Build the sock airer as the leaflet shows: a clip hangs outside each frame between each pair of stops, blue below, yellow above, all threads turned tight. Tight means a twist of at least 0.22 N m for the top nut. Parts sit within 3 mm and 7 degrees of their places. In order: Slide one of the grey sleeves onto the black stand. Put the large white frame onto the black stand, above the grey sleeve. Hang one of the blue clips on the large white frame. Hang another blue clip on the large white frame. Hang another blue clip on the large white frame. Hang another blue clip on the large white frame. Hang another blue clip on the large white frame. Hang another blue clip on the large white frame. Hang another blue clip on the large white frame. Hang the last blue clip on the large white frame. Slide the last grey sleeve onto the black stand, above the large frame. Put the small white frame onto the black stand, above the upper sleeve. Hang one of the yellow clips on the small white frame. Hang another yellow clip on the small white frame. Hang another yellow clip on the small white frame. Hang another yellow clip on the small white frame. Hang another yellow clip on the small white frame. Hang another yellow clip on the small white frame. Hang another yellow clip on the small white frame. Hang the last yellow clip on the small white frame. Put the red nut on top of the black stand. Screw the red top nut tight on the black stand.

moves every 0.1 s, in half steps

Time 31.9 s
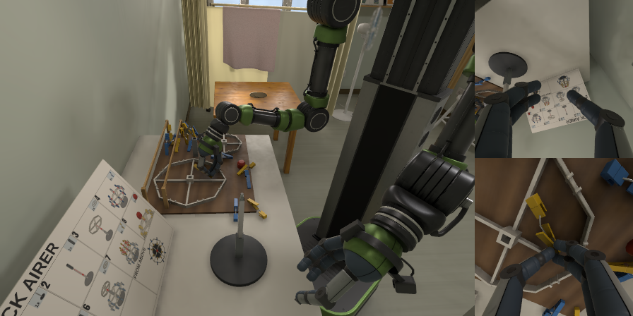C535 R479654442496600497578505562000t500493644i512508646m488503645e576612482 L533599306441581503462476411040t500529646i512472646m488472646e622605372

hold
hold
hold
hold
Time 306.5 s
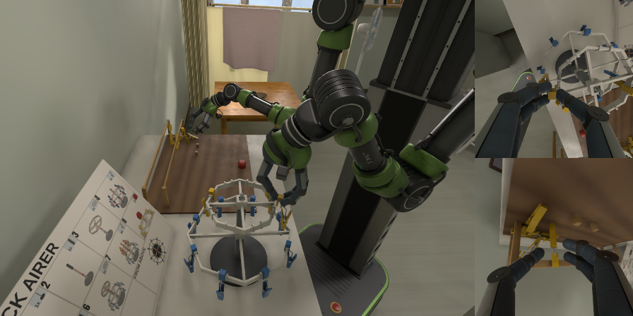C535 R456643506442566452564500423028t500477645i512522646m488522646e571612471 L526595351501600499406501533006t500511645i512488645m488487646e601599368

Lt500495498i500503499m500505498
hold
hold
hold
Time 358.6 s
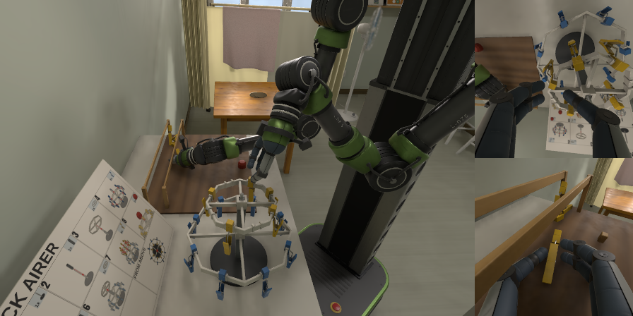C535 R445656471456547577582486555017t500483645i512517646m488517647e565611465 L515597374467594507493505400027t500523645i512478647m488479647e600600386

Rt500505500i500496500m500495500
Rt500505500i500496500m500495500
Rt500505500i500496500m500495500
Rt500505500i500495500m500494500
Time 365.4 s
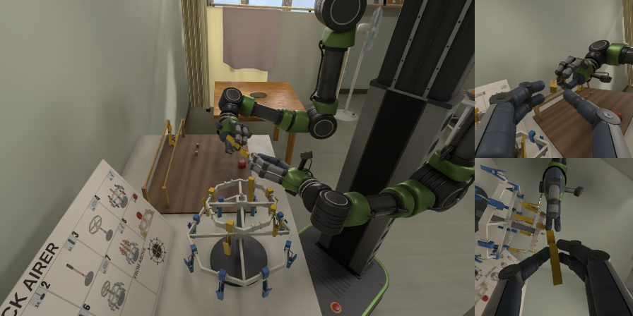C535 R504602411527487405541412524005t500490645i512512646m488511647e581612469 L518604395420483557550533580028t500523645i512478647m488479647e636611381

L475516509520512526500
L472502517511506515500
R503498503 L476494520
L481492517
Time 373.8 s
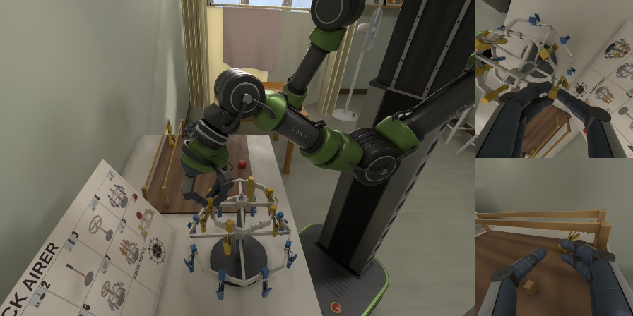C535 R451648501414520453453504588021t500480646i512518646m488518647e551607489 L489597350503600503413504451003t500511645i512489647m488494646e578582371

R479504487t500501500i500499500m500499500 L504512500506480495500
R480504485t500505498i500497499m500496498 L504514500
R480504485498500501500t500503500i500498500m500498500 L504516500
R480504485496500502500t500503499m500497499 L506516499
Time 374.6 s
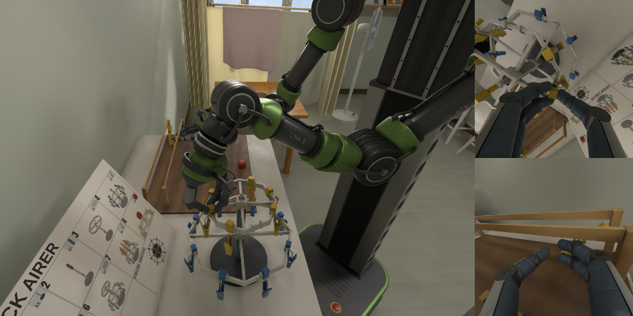C535 R442650497414517453453506588012t500485645i512515647m488514646e545604491 L489602350505600506418507443003t500511645i512489647m488494646e578582371

R482502490t500499501 Lm500499500
R484502490498502501500 L504502498
R484504490500502500500
R484502490502500499500
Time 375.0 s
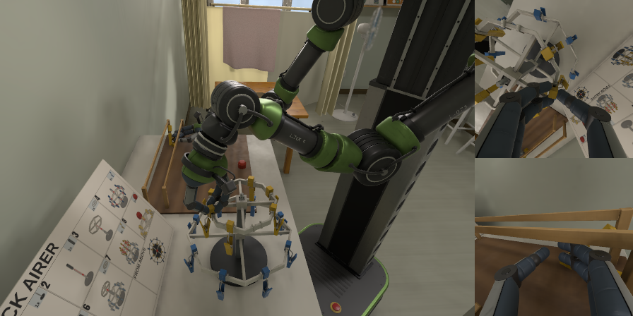C535 R438651495413516453453506588012t500485646i512515647m488514647e542603492 L489603350504600506418507443003t500511645i512489647m488494646e578582371

R487502491505498498500
R487500491507498497500
R490500493508498499500
R491498495506498499500
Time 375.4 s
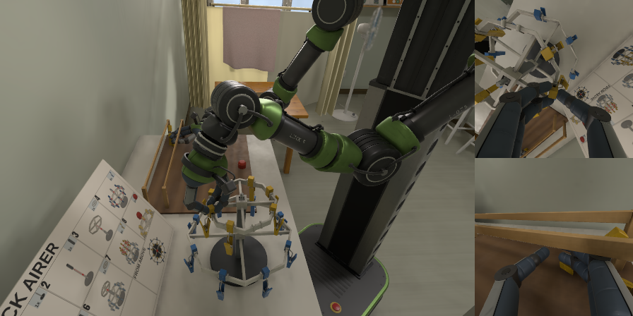C535 R436651493414520453452503588012t500485646i512515647m488514647e540602492 L489603350504600506418507443003t500511645i512489647m488494646e578582371

hold
hold
hold
hold
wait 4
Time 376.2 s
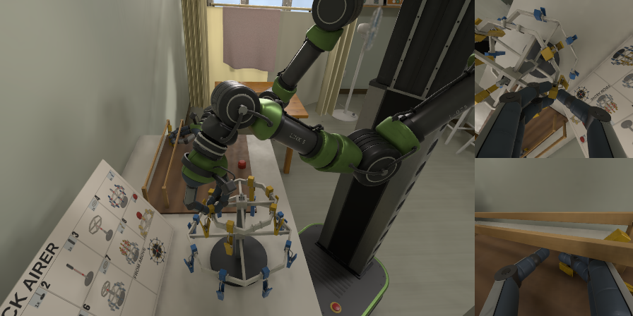C535 R435651493414520453452503588012t500485646i512515647m488514647e539602492 L489603350504600506418507443003t500511645i512489647m488494646e578582371

hold
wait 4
Lt500494498i500509497
Lt500498499i500504498
Lt500501500i500499500
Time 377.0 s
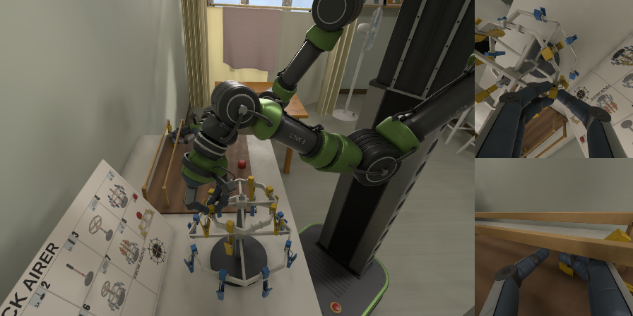C535 R435651493414520453452503588012t500485646i512515647m488514647e539602492 L489603350504600506418507443004t500512645i512488647m488494646e578582371

Lt500502500i500498500m500498500
Lt500503500i500497500m500496500
Lt500504500i500496500m500495500
Lt500509500i500492500m500484501
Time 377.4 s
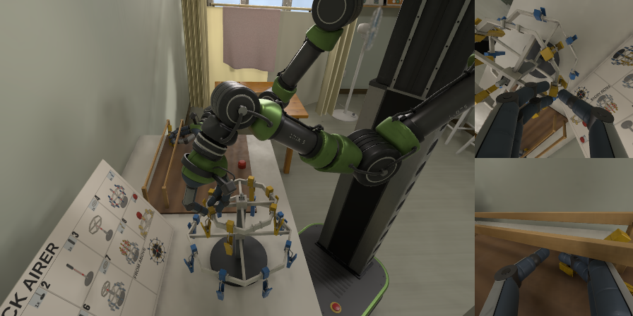C535 R435651493414520453452503588012t500485646i512515647m488514647e539602492 L489603350505600506418507443009t500515645i512485647m488492645e578582371

Lm500482502
Lm500488501
Lm500496501
hold
L503492501t500501501m500501500
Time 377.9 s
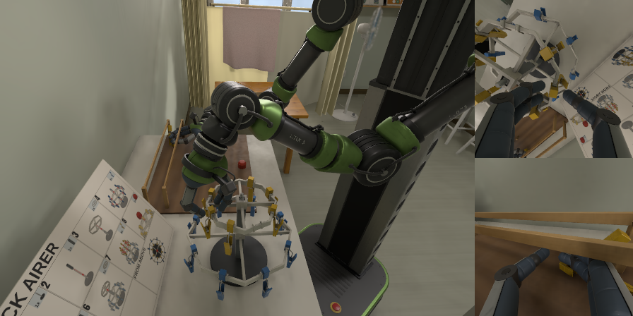C535 R435651493414520453452503588012t500485646i512515647m488514647e539602492 L489603350505600506418507443028t500523645i512478647m488477647e579582371

L502484499
L502472499m500501500
L501464497
L503464497
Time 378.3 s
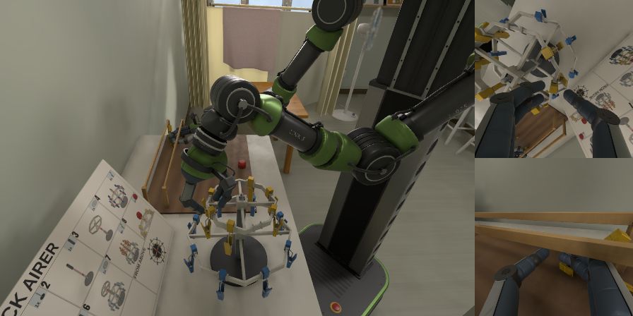C535 R435651493414520453452503588012t500485646i512515647m488514647e539602492 L489600350505600506418507443029t500524646i512478647m488478647e577581371

L503470497
L502480499
hold
hold
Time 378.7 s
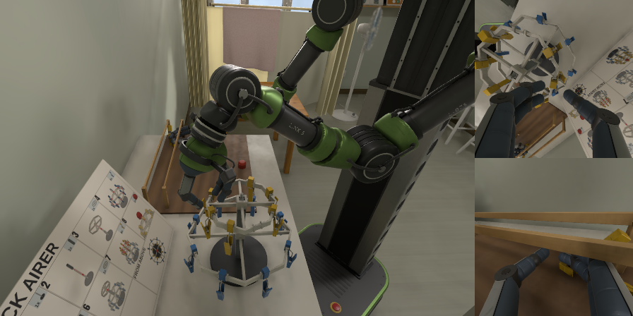C535 R435651493414520453452503588012t500485646i512515647m488514647e539602492 L489596349504600506418507443028t500524646i512478647m488478647e576579371

hold
hold
R502500499
R502504499
L504498498
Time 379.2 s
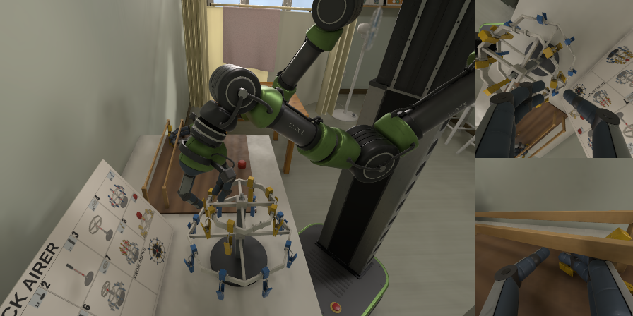C535 R435652493414520453452503588012t500485646i512515647m488514647e539602492 L489596349505600506418507443028t500524646i512478647m488478647e576579371

R504500498
hold
R504498498
hold
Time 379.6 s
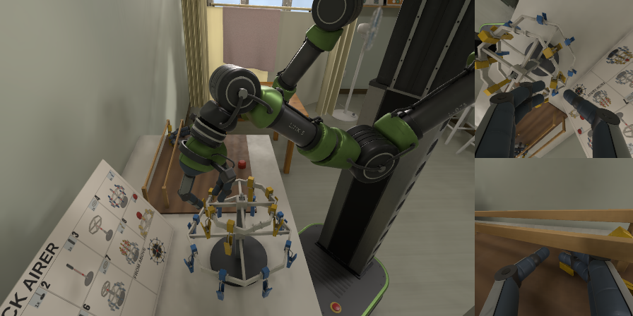C535 R435652493414520453452503588012t500485646i512515647m488514647e539602492 L489595349505600506418507443028t500524646i512478647m488478647e576579371

R503500501
hold
hold
hold
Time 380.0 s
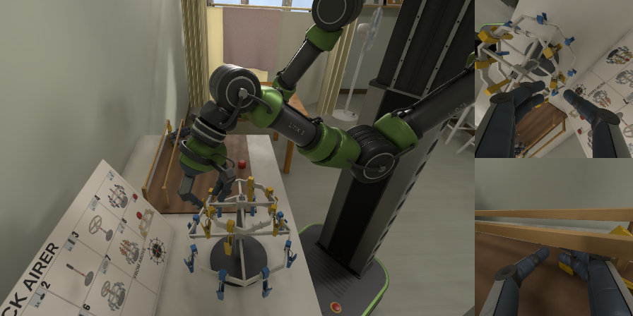C535 R435653493414520453452503588012t500485646i512515647m488514646e539601493 L489595349505600506418507443028t500524646i512478647m488478647e576579371

R502500499
hold
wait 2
R504502498
R504504498
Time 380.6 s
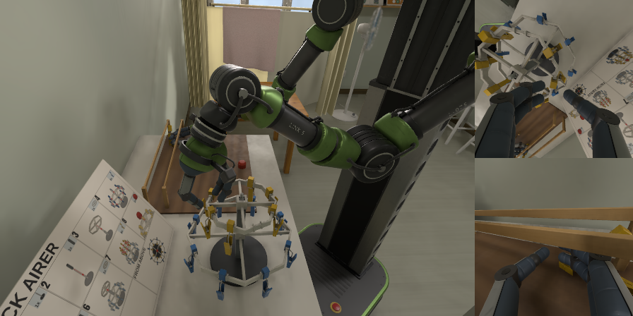C535 R435653493414520453452502588012t500485646i512515647m488514646e538601493 L489595349505600506418507443028t500524646i512478647m488478647e576579371

R506504495
R508504494
R512504488501500497500m500501501
R517504484
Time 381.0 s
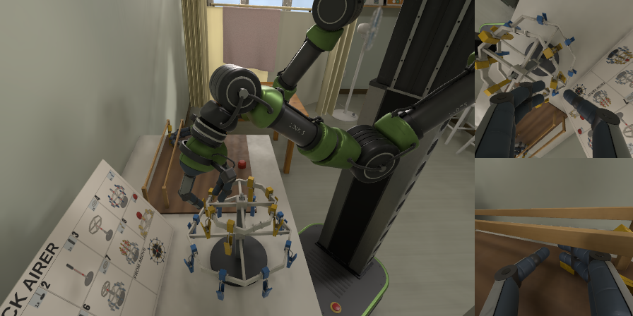C535 R436653493414520453452502588013t500485646i512515647m488516647e539602492 L489595349505600506418507443028t500524646i512478647m488478647e576579371

R522504477500500496500m500499500
R528504470500498496500m500496499
R532504464500498496500m500494498
R532504459500500496500m500493498
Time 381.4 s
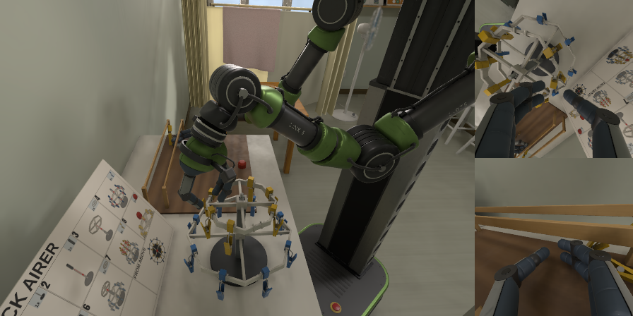C535 R440654488415522453452502588013t500485646i512515647m488515647e545605488 L489596349505600506418507443028t500524646i512478647m488478647e576579371

R528498459500500496500m500497499
R524496456m500500499
R523496454501500497500m500501500
R521496453501500497500
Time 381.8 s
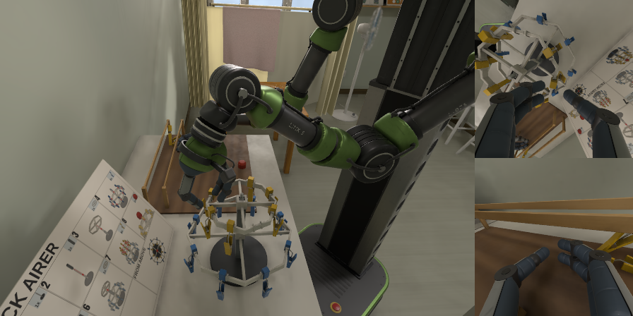C535 R444654481415525453452503588012t500485646i512515647m488513646e552608482 L489595349505600506418507443028t500524646i512478647m488478647e576579371

R519498454
R516498453
R514498454
R514498452
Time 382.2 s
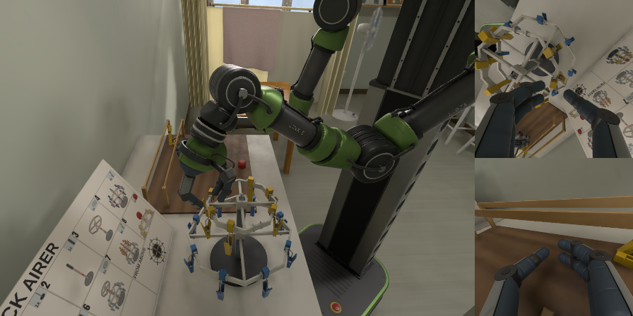C535 R446654473416526453452503588012t500485646i512515647m488513646e557610477 L489596349505600506418507443028t500524646i512478647m488478647e576579371

R516498453
R516498453
R519496454
R519498454
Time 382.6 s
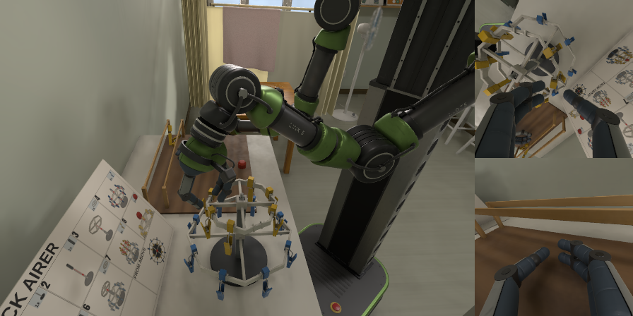C535 R449654465416526453452503588012t500485646i512515647m488513646e562611474 L489595349505600506418507443028t500524646i512478647m488478647e576579371

R522498455
R524498456
R527498457
R530498460
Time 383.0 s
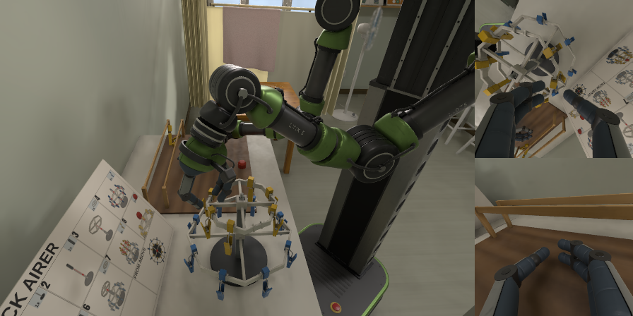C535 R452654457416526453452503588012t500485646i512515647m488513646e568612471 L489595349505600506418507443028t500524646i512478647m488478647e576579371

R534498463
R535498465
R538498468
R542498470
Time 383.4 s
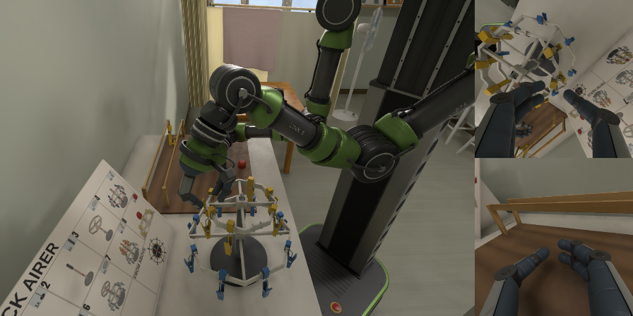C535 R457654451416526453452503588012t500485646i512515647m488513646e575612469 L489595349505600506418507443028t500524646i512478647m488478647e576579371

R543498474
R547498477
R547498479
R548498481
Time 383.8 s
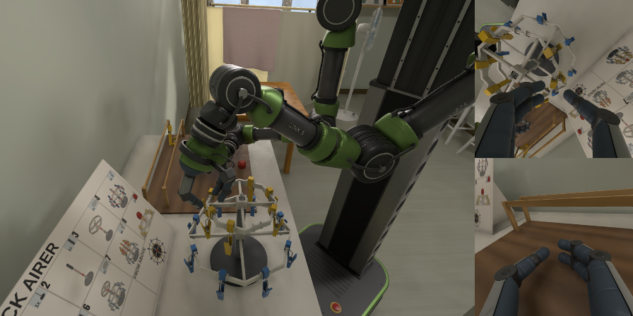C535 R465654446416526453452503588012t500485646i512515647m488514646e583611466 L489595349505600506418507443028t500524646i512478647m488478647e576579371

R539498485
R526498489
hold
hold
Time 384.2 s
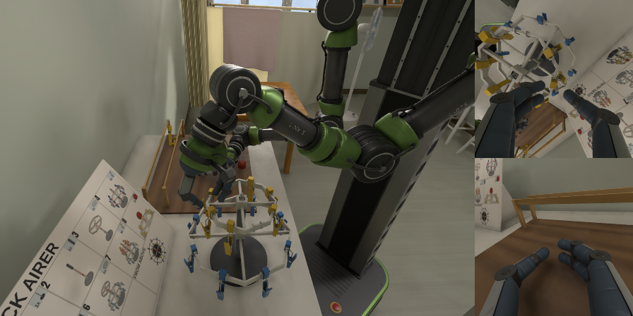C535 R470654444416526453452503588012t500485646i512515647m488513646e588611465 L489595349505600506418507443028t500524646i512478647m488478647e576579371

hold
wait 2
Re502508499 Le497504499
Re504516498 L504496500e495510498
R503498501e508524499 Le490514498
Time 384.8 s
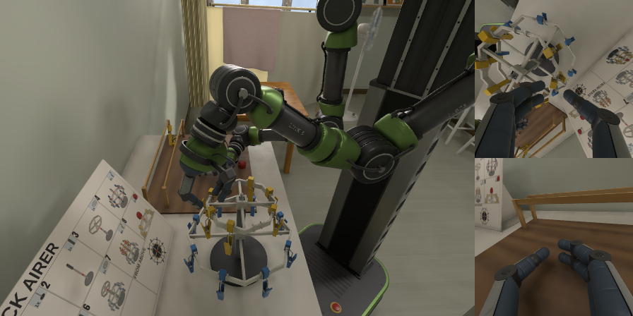C535 R470654444416526453452503588012t500485646i512515647m488514646e588612465 L489596349505600506418507443028t500524646i512478647m488478647e576580371

R503496501e510530498 Le488516499
Re510534498 Le486518498
Re510540498 Le485522496
Re510544498 Le483524497
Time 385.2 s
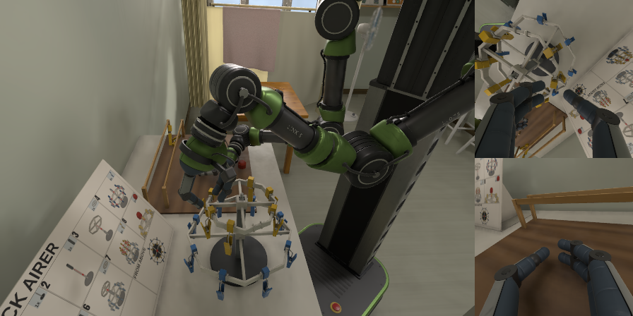C535 R470654444416526453452503588012t500485646i512515647m488514646e590618465 L489595349505600506418507443028t500524646i512478647m488478647e574583370

Re510548498 Le481526497
Re508550499 Le480524496
Re508550499 Le480524496
Re506550499 Le480524496
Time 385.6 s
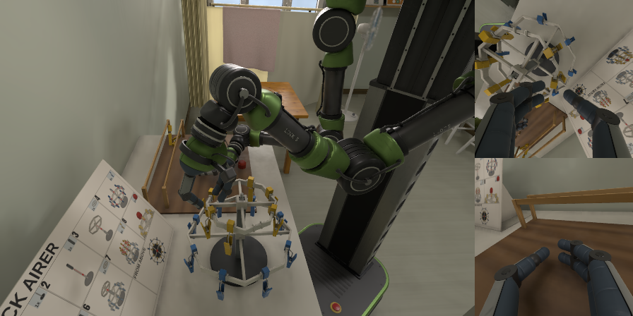C535 R470654444416526453452503588012t500485646i512515647m488513646e591626464 L489595349505600506418507443028t500524646i512478647m488478647e570588370

Re506550499 Le480524496
Re504552500 Le480522496
Re502550499 L502498499e483522497
R502498499e500546500 Le483518497
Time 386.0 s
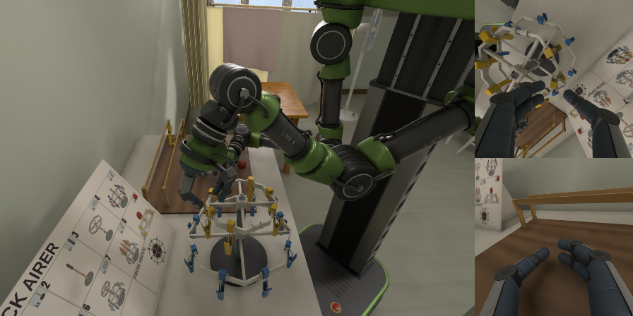C535 R470654444416526453452503588012t500485646i512515647m488513646e592635464 L489595349505600506418507443028t500524646i512478647m488478647e567592369

Re500540500 Le486516498
Re500532500 L504500500e490514498
Re498526501 Le493512499
hold
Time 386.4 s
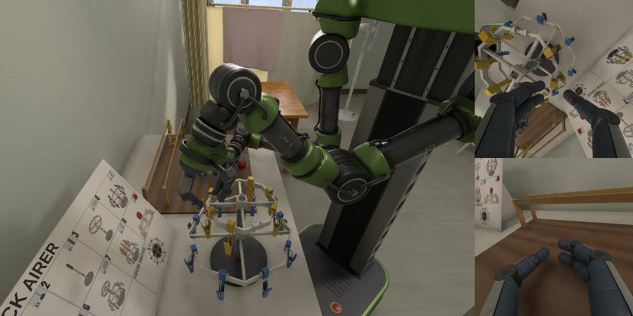C535 R470654444416526453452503588012t500485646i512515647m488513646e593641464 L489595349505600506418507443028t500524646i512478647m488478647e565595369

R503500501e498512501 Le496504500
hold
hold
hold
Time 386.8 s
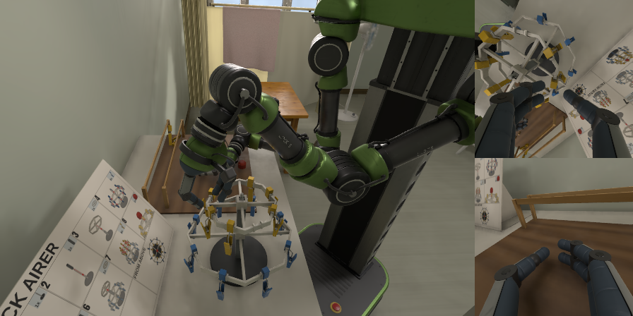C535 R470654444416526453452503588012t500485646i512515647m488513646e592642464 L489595349505600506418507443028t500524646i512478647m488478647e565595369

hold
R502500499
L502502499
Re500486500 Le504496500
Re500476500 Le509490500
Re500470500 L504496500e510488502
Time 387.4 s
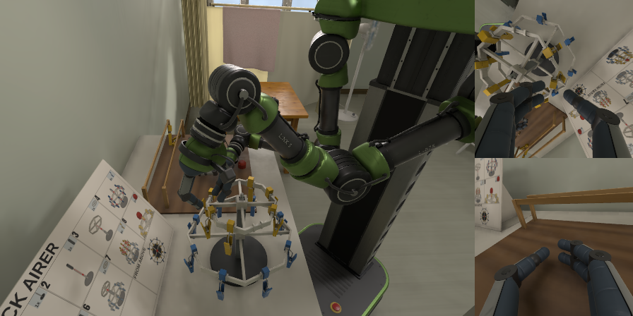C535 R470654444416526453452503588012t500485646i512515647m488513646e592641464 L489596349505600506418507443028t500524646i512478647m488478647e565595369

Re500476500 Le507490501
hold
hold
hold
R502496499 L502498499
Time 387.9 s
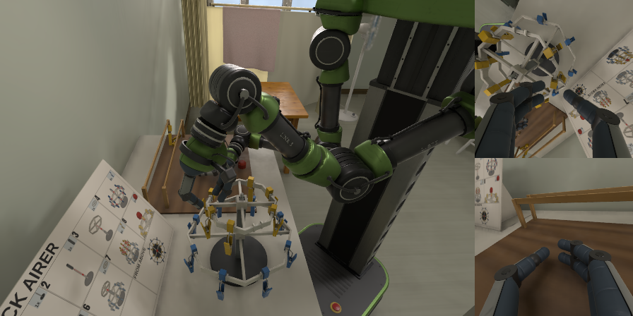C535 R470654444416526453452503588012t500485646i512515647m488513646e592638464 L489596349505600506418507443028t500524646i512478647m488478647e566594369

hold
hold
R500496489505508496500t500496500i500504500m500505500
R494496476509516487500t500488500i500512500m500513500
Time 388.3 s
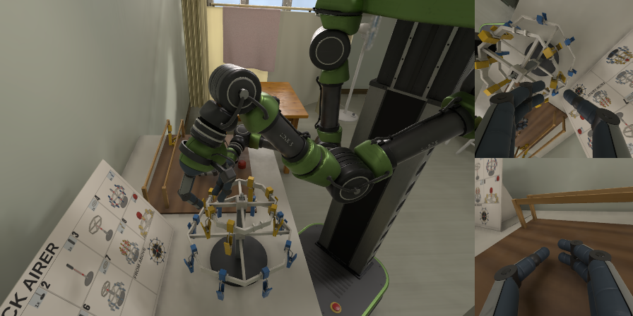C535 R470654444416526453452503588012t500485646i512515647m488514646e593638464 L489595349505600506418507443028t500524646i512478647m488478647e566593369

R487494466517528479500t500483500i500517500m500518500
R480492465522536475500m500514500
R476490471523544474500
R474490481522548477500
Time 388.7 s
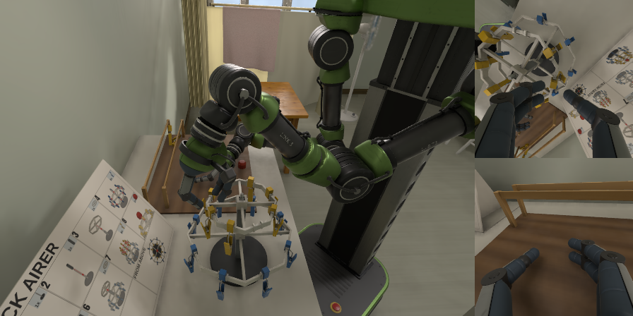C535 R466654439413543475471497596046t500468646i512531647m488531647e596637468 L489595349505600506418507443028t500524646i512478647m488478647e566593369

R471490493522552481500
R468490506523554488500
R464490523522556495500
R463490539520558500500
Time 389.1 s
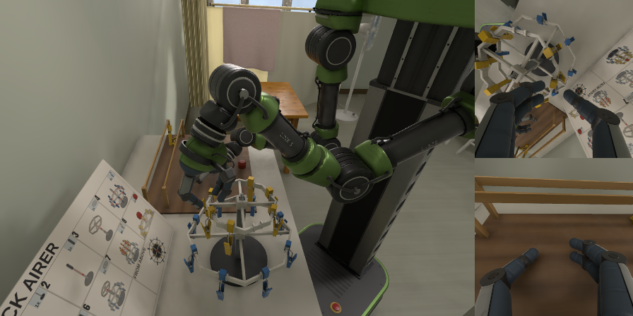C535 R460653440415552509501485599048t500467646i512532647m488532646e590638473 L489595349505600506418507443028t500524646i512478647m488478647e566593369

R462492557519556507500
R460492573517554514500
R461494588516550521500
R462496600513544525500
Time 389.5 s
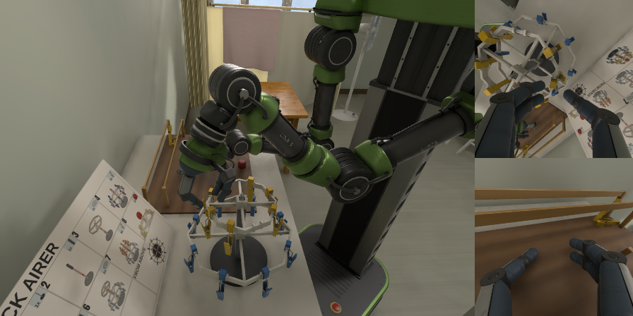C535 R453651452420544541534477591048t500467646i512532647m488532646e584639472 L489595349505600506418507443028t500524646i512478647m488478647e566593369

R465496603510536526500
R469498602508526527500
R474498599507520525500
R476500598507516525500
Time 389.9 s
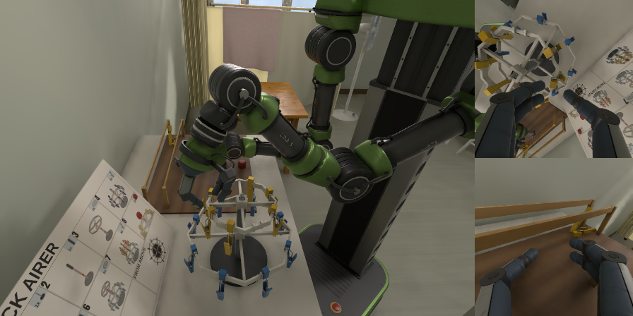C535 R447651469423530557553480582048t500467646i512532647m488532646e583639471 L489595349505600506418507443028t500524646i512478647m488478647e566594369

R477498596504514524500
R479498590504510523500
R486498576502508519500
R491498559502504514500
